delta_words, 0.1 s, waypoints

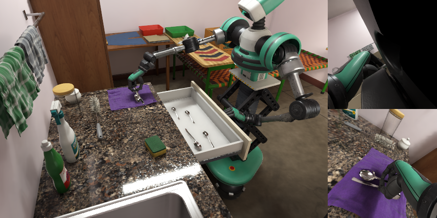R -177 644 1113, 2 98 -20, -94 -4 -33, 0, tips 18 37 107, 19 52 109, 6 45 62, -10 43 56, -22 42 50. L 354 799 1062, -88 46 9, 46 89 -4, 0, tips 17 -47 122, 19 -55 126, 5 -40 120, -13 -47 122, -27 -55 108. Base. Camera 826, -1 57 82, 100 1 0

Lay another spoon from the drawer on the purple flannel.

R down 8 tipaway 0t501506496i500497499m500500500r500499500l500500500 L left 1 up 1 tipaway 0t504469481i500523489m500501499r500499500l500500500 B499500500
